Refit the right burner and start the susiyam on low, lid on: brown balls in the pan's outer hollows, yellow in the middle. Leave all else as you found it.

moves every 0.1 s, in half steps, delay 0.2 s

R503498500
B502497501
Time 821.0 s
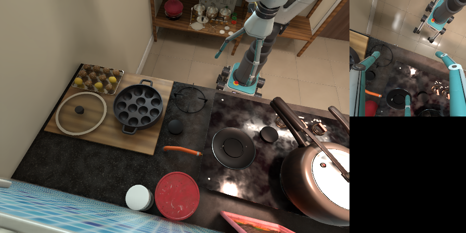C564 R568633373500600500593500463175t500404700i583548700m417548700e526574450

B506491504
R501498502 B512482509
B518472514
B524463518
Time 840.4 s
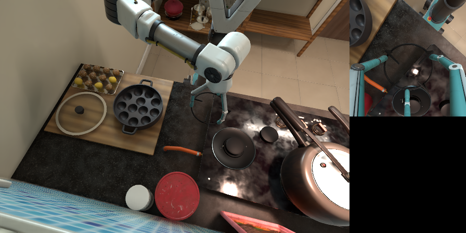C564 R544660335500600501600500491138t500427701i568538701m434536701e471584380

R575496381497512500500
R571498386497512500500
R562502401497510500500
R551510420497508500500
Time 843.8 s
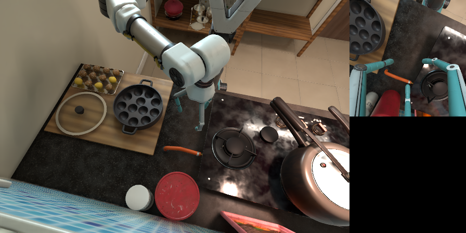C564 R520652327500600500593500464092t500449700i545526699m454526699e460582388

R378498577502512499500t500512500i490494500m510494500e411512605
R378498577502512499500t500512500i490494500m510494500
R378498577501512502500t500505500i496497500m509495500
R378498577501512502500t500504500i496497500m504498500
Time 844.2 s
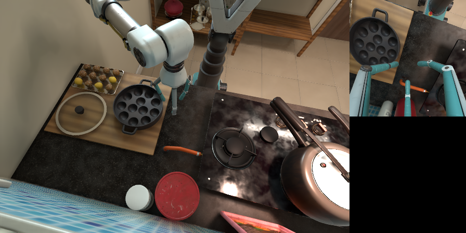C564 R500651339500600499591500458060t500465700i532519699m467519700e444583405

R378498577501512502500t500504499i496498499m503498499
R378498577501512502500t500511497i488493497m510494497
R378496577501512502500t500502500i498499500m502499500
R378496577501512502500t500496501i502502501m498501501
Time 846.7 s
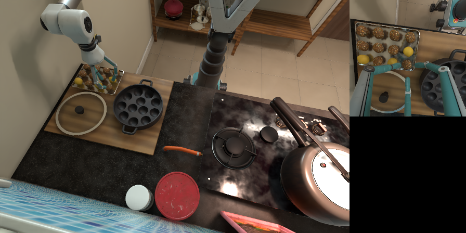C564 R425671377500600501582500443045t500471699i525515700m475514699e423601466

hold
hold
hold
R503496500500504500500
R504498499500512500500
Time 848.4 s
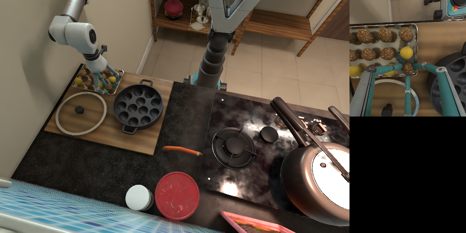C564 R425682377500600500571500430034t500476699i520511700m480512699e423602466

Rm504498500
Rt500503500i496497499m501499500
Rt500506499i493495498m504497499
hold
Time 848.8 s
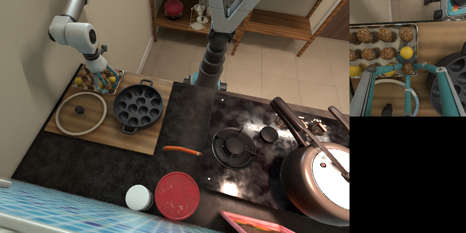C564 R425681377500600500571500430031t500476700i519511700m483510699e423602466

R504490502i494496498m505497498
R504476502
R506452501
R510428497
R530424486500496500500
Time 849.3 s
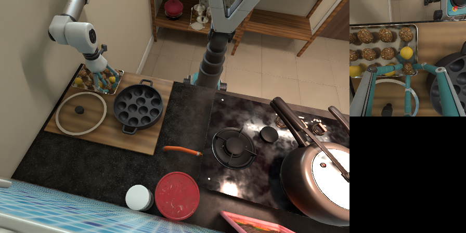C564 R425681377500600500571500430029t500477700i518511700m484509699e423602466

R555436471500490500500
R584460455500484500500
R604478443500480500500
R615490438500476500500
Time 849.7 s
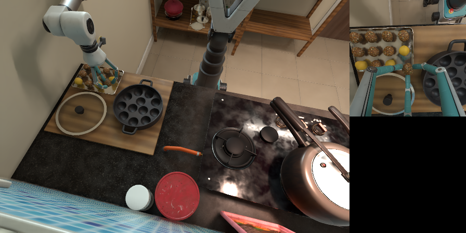C564 R430669374500600500573500432029t500477699i518511699m484509699e423600462

R620494434500476500500
R622498433500476500500e514484402
R622498433500476500500i495498499m504498499
R622496433500476500500
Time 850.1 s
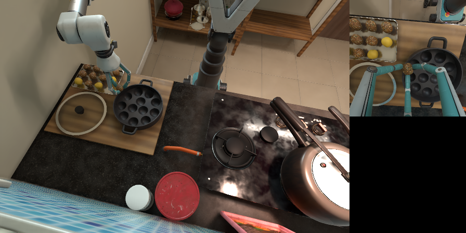C564 R448668363500600500581500442029t500478699i518511699m484509699e424599447

R623496435500476500500
R615504438500476500500
R605514445499480498500
R584530455499484498500
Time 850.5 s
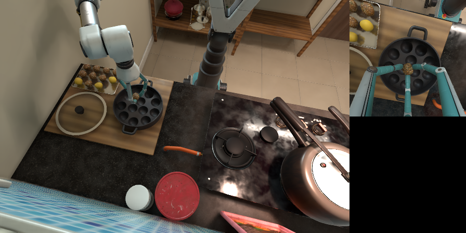C564 R467668352500600500588500453029t500478699i518511699m484510699e429596429

R558548471499488498500e519512454
R533556484e511510475
R515550494e505512489
R506534498498500501500t500502499i497499499m503499499
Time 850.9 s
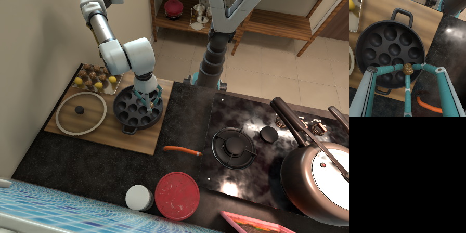C564 R480673345500600500592500461029t500478699i518511699m484510699e433597419

R504520502t500499500i500500501m500500501
Ri501500500m499500500
Rt500498501i502500500m499500500
Rt500497500i502501499m498501499
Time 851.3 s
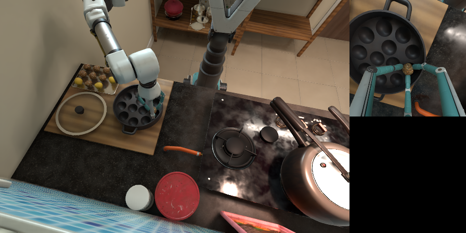C564 R481679344500600500592500462030t500478699i518512700m483510700e433598419

Rt500497500i502501500m497501500
R501498502t500499500i502501500m498501500
Rm498501500
R501496502m498501500
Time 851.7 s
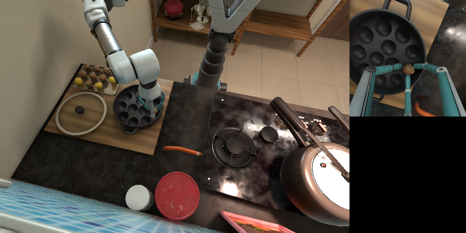C564 R481680344500600500592500462036t500474699i521513700m480511699e433599419

R501482502m498501500
R501468504500498500500
R492450516500494500500
R476444532500490500500t500498500i502500500m498501500
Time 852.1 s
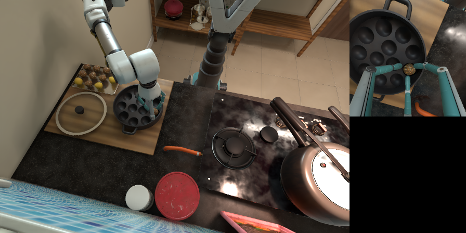C564 R481679344500600500592500462038t500475700i522514700m478513699e433599419

R453454555500482500500t500496500i504501500m496502500
R432472578500476500500
R420488594500470500500
R413494602500468500500
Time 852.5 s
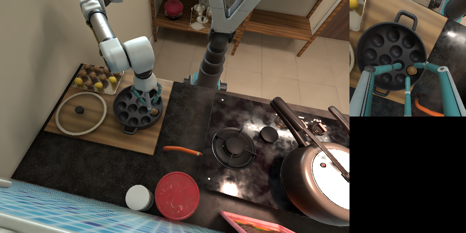C564 R476671349500600500595500468044t500472700i525514700m475514700e431597424

R411496603500466500500
R411496603501466502500
R411498603501466502500
R411498603501466502500
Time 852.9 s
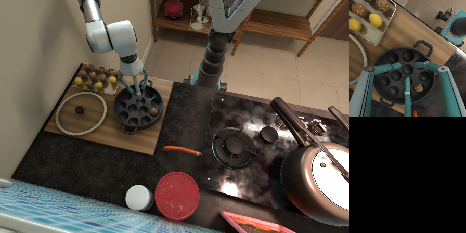C564 R460671367500600499599500488047t500471700i526515700m474515700e424599449

R409498604503466500500
R411498603503466500500
R413498602502468499500
R416498596500470500500e517520613
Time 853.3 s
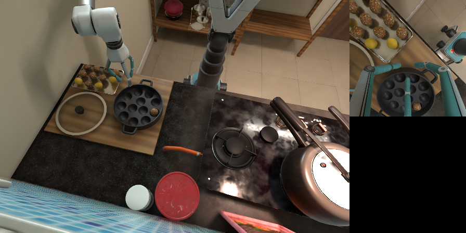C564 R445671384500600500600500507047t500471700i526515700m474515700e423602470

R428498585500472500500e520520597
R442502571501478502500e518518573
R464510546501484502500
R480518527
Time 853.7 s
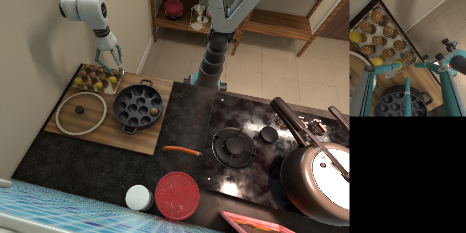C564 R434671397501600500598499521047t500471700i526515700m474515700e426604484

R493516510
hold
hold
hold
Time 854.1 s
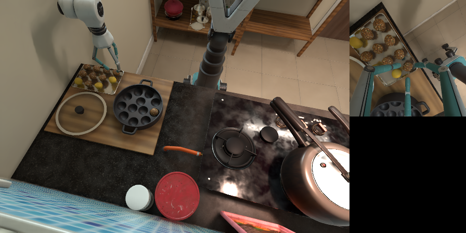C564 R430674401500600500596500526047t500471700i526515700m474515700e428605490

hold
R504514499
R505530497
R505540497
R505540497t500503500i497498500m502499500
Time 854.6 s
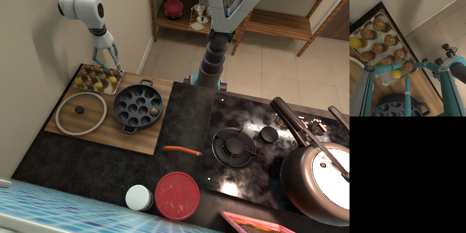C564 R430676401500600500597500526047t500471700i526515700m474515700e427605490

R504528499t500505500i495497500m504497500
Rt500506500i495497500m504497500
R501504502t500505500i495497500m504498500
Rt500505500i495497500m505498500
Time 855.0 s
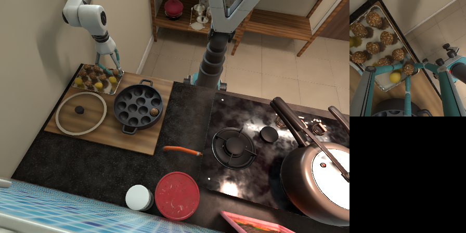C564 R430681400500600500597500526037t500476700i521512700m478512699e427604489

Rt500501500i499500500m504498500
Rm504497500
Rt500505499i494496498m504498499
Rt500507498i491495497m505497498
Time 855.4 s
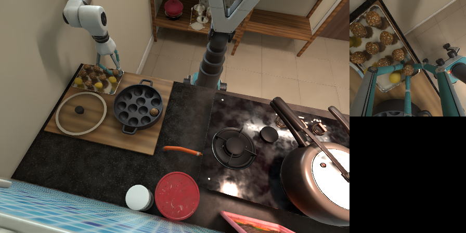C564 R430681400500600500597500526032t500478700i520512700m481511700e427604489

Rt500506498i493495498m504498498
Rm505498498
R503490500t500504499
R503474500
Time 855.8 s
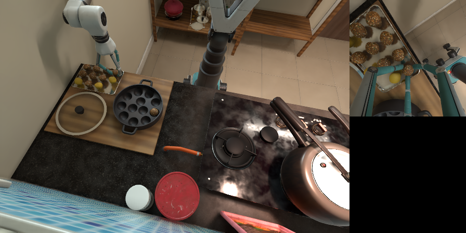C564 R430682401500600500597500526030t500480699i518511700m481511699e427604489

R506452498498498501500
R509428491498496501500
R521424475500490500500
R538436446500482500500
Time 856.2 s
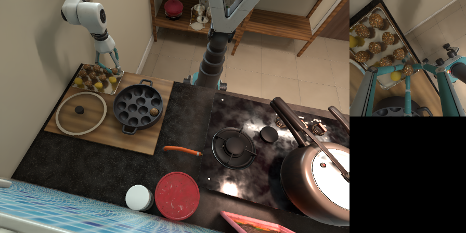C564 R430676400500600500596500527029t500480699i518511700m482511699e427604489

R555460419500474500500i493496498m505496499
R568480400500468500500t500505499
R576490389500464500500
R579496387500462500500m506497498
